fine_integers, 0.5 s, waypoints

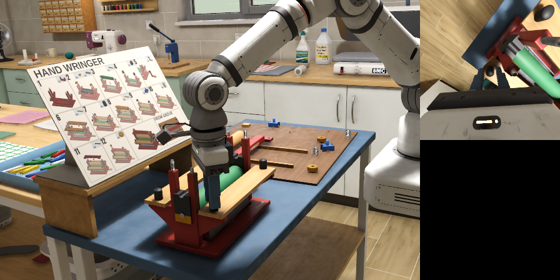R 355 572 132, 0 0 -100, 76 -65 0, 28. Base. Camera -148 1259 528, 56 -77 -30, -82 -57 -6
35502,57168,13238,28531,13141,25,2767,0,0,0

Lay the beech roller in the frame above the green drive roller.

37319,54864,16320,28529,13141,15,5667,4,0,1
